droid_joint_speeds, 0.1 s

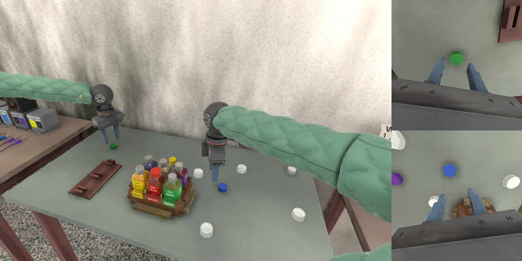R joints -45 119 47 119 107 -79 -61, 653 -365 90, -1 0 -100, -95 -32 1, 46. L joints 110 38 -109 103 -77 80 -50, 772 134 53, 0 0 -100, -93 36 0, 46. Torso joints 459. Camera 135 -451 556, 83 24 -50, 29 -96 2

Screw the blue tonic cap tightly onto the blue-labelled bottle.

[-0.10, -0.05, -0.10, -0.14, -0.14, 0.10, -0.25, 0.58, 0.00, 0.01, 0.00, 0.00, 0.00, 0.00, 0.00, 0.58, 0.000]
